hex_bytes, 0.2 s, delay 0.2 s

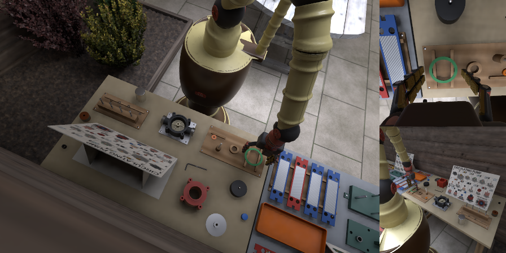R 379 908 288, 0 100 -1, -92 0 39, 102. Base. Camera 1756, 8 91 42, 100 -8 0

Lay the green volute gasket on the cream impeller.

80A80386380D7F980139E800800800
